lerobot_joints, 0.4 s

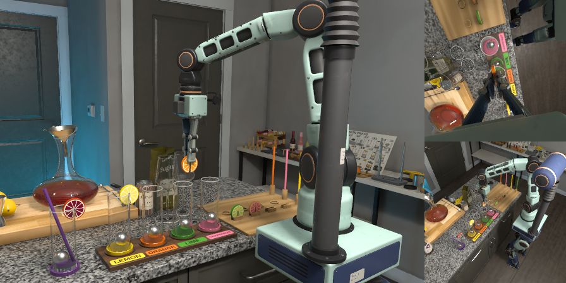R joints 23 7 53 106 -6 69 123, 391 180 1182, 1 0 -100, -100 1 -1, 7. Torso joints 424. Base. Camera -521 728 1397, 81 -56 -16, -57 -82 2
{"j1.pos": 22.7, "j2.pos": 7.4, "j3.pos": 53.4, "j4.pos": 106.4, "j5.pos": -6.5, "j6.pos": 69.0, "j7.pos": 123.3, "grip.pos": 5, "t1.pos": 424.3, "forward.pos": 0.0, "left.pos": 0.0, "turn_left.pos": 0.0}

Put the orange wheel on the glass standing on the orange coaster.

{"j1.pos": 8.7, "j2.pos": 16.8, "j3.pos": 54.0, "j4.pos": 99.8, "j5.pos": -14.3, "j6.pos": 70.1, "j7.pos": 139.3, "grip.pos": 6, "t1.pos": 424.0, "forward.pos": -0.1, "left.pos": 0.0, "turn_left.pos": 0.0}
